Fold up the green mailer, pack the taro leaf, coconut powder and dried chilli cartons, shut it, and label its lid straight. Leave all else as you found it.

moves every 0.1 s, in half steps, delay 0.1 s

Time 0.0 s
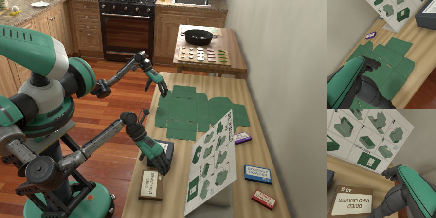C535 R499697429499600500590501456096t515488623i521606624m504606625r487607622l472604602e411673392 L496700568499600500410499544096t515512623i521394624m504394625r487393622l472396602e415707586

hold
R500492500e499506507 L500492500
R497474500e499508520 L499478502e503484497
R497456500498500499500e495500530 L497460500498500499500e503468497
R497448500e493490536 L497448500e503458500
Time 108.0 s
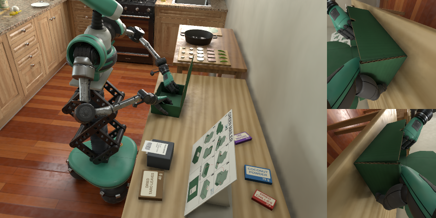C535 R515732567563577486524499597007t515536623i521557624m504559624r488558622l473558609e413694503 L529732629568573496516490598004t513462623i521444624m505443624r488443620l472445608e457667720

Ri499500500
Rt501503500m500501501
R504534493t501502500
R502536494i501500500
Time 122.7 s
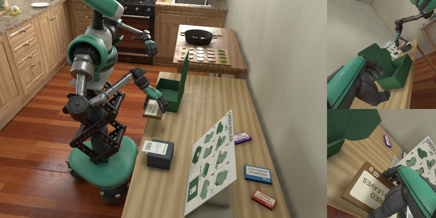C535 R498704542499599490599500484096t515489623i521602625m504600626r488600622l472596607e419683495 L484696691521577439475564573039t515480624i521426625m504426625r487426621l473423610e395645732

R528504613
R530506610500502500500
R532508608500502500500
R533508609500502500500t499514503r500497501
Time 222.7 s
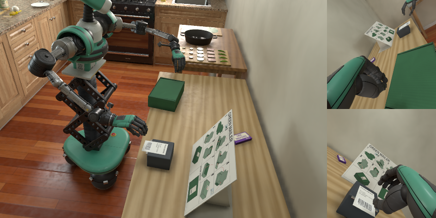C535 R483700480566574489573433487033t515523624i521571625m504571625r487572622l472574609e370634513 L529695634508594467477534591000t514458623i521449626m504450625r487449621l472447609e463658732

R500500500
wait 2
R497528500498502487500t500502500i500499500m500498500r500498500l500498500
R493556499495502475500t500504500m500499500l500497500
R490570497493502471500t500509498i500496499m500498499
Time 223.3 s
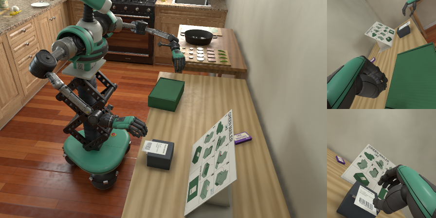C535 R482704480570570487569429487032t515524624i521570625m504570625r487571622l472573609e370636513 L529695634509594467477534591000t514458623i521449626m504450625r487449621l472447609e463658732

R491568495495502472500t500501500i500499500m500499500r500498500l500497500
R504558495495502475500t500504499i500498500m500498500
R517542496497502479500t500497501i500500501
R525524495498502487500t500501500i500499500m500499500 Lt501497500
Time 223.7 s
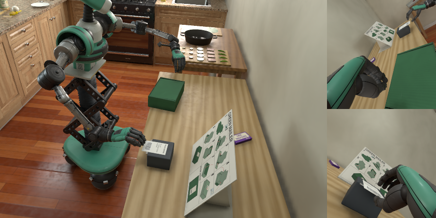C535 R483717478583553484552415490025t515529624i521568625m504568625r487568622l472570609e379654513 L529695633509594467477534591000t514458623i521449626m504450625r487449621l472447609e463658732

R525512495498502493500t500498501m500499500
R515502497 Li499503499
R506500500 Lt501497499
hold
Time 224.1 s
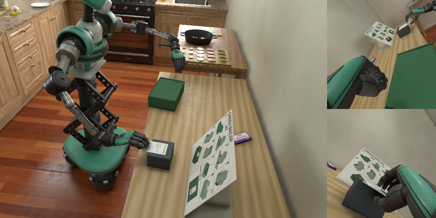C535 R487719478585550483549413491026t515527625i521567625m504567625r487568622l472570609e382658514 L529695634508594467477534591000t514458624i521448626m504450625r487449621l472447609e463658732

Rt500504500i500498500m500497500r500496500l500497500 Li500503499
Rt500506500i500496500m500495500r500494500l500495500
Rt500506500r500494500l500495500
Rt500506500i500496500m500495500r500494500l500495500
Rt500505500i500496500m500495500r500494500l500495500
